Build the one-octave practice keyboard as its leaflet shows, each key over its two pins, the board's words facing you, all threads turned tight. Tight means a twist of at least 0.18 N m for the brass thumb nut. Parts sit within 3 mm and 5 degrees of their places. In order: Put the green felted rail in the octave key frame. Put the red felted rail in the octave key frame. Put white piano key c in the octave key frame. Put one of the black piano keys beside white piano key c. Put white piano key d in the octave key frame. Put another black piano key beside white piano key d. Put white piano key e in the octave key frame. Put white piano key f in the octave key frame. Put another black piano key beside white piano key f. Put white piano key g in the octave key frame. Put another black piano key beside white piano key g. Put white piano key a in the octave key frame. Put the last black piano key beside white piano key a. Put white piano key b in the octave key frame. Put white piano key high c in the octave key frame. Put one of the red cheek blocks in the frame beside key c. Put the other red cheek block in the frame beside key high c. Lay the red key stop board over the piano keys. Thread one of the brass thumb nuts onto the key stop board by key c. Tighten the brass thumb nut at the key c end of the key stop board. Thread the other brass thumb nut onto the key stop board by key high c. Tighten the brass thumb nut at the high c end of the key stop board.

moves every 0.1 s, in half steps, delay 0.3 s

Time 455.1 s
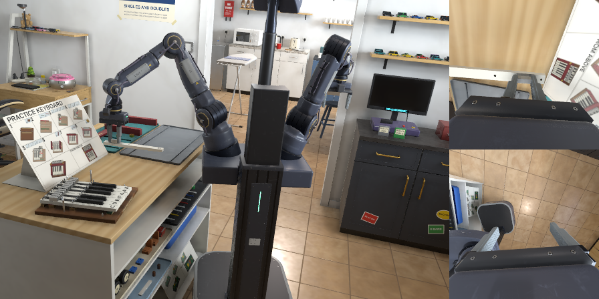C521 R649613721500600500600500505110e619535652 L391648628501600500401501514027e445550672

L465498382
L465498380500496500500
L465500382498496500500
L469502389498496502500
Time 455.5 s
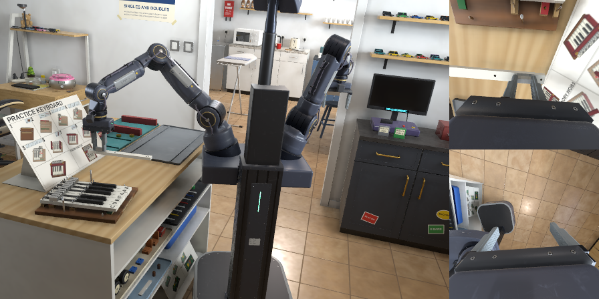C521 R649613721500600500600500505110e619535652 L384648605500600500401500512027e430563662

L473506407500496502500
L480516430
L488524457
L495526480
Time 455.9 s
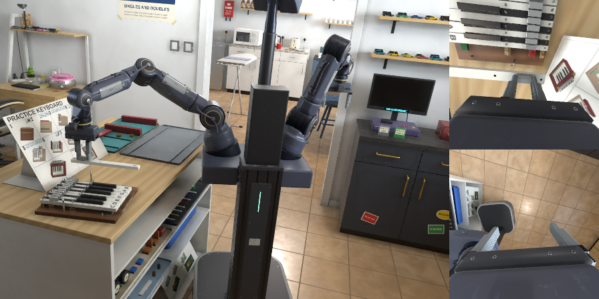C521 R649613721500600500600500505110e619535652 L377649582501600500400501509027e422577644

L499522494
L502518500
L502512502
L500506502
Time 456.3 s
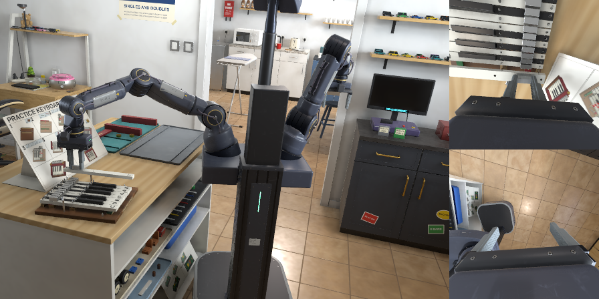C521 R649613721500600500600500505110e619535652 L376655576500600500400500509027e420583638

hold
hold
hold
hold
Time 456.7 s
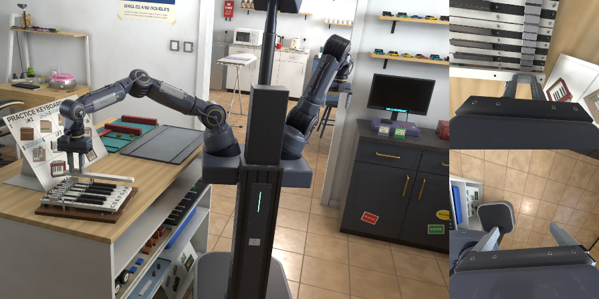C521 R649613721500600500600500505110e619535652 L375657576500600500400500508027e420583638

hold
L504498501
L505496503
hold
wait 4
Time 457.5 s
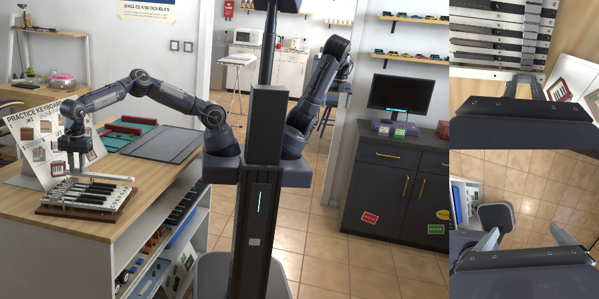C521 R649613721500600500600500505110e619535652 L376657576500600500400500508027e420583639

hold
L502502500
L500506500
L498508500498500500500
L498508502498502500500
L500508502
L502510502
L502510500e495512505
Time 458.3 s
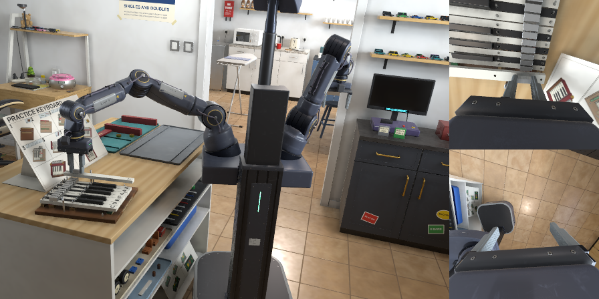C521 R649613721500600500600500505110e619535652 L375659576500600499400500509027e420584639

L502510500
L502510500
L502508500
L502508500
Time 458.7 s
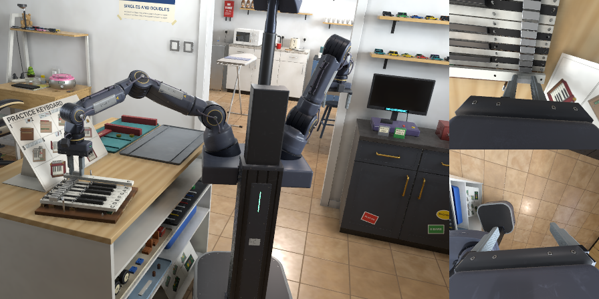C521 R649613721500600500600500505110e619535652 L375661576500600499400500509027e419586639

L502510500500502500500
L502510500
L502508500
L502498500
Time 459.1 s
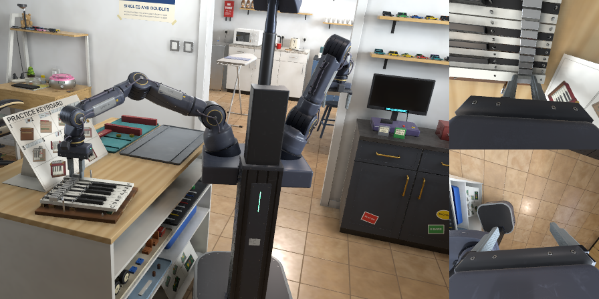C521 R649613721500600500600500505110e619535652 L375663576500600499400500510027e418587639

hold
hold
hold
hold
